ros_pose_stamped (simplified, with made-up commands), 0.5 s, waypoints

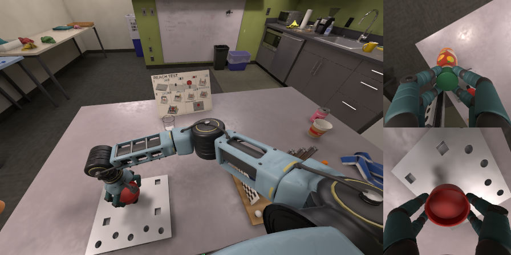R 418 104 870, -1 0 -100, -60 80 0, 65, tips 19 -40 131, 19 41 131, -19 43 131, -19 -41 131. L 491 472 1146, 0 0 -100, 74 -67 0, 16, tips 19 16 130, 19 -16 130, -19 -13 130, -19 12 130. Base. Camera 129 -31 1425, 64 -31 -70, -43 -90 0
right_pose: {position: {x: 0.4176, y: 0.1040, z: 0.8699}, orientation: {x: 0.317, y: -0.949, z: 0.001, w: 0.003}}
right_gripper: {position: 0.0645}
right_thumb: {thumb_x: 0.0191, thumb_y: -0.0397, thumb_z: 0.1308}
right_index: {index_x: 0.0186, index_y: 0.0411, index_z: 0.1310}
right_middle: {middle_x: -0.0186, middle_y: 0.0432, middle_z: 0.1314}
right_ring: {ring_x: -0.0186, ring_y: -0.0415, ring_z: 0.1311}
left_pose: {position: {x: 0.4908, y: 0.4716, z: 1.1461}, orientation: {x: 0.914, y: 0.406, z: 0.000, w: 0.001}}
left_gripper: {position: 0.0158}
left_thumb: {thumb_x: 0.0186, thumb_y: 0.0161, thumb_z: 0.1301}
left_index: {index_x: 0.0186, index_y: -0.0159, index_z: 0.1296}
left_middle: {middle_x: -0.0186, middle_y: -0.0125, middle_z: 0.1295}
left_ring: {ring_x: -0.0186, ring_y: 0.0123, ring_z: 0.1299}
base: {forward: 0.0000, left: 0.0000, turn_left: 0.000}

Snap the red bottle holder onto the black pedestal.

right_pose: {position: {x: 0.4180, y: 0.1049, z: 0.8588}, orientation: {x: 0.318, y: -0.948, z: -0.002, w: -0.001}}
right_gripper: {position: 0.0501}
right_thumb: {thumb_x: 0.0184, thumb_y: -0.0167, thumb_z: 0.1264}
right_index: {index_x: 0.0206, index_y: 0.0021, index_z: 0.1210}
right_middle: {middle_x: -0.0166, middle_y: 0.0042, middle_z: 0.1224}
right_ring: {ring_x: -0.0166, ring_y: -0.0035, ring_z: 0.1221}
left_pose: {position: {x: 0.4905, y: 0.4706, z: 1.1482}, orientation: {x: 0.914, y: 0.406, z: 0.001, w: 0.000}}
left_gripper: {position: 0.0004}
left_thumb: {thumb_x: 0.0174, thumb_y: -0.0088, thumb_z: 0.1172}
left_index: {index_x: 0.0236, index_y: 0.0201, index_z: 0.1056}
left_middle: {middle_x: -0.0126, middle_y: 0.0155, middle_z: 0.1125}
left_ring: {ring_x: -0.0126, ring_y: -0.0167, ring_z: 0.1119}
base: {forward: 0.0001, left: 0.0001, turn_left: 0.000}
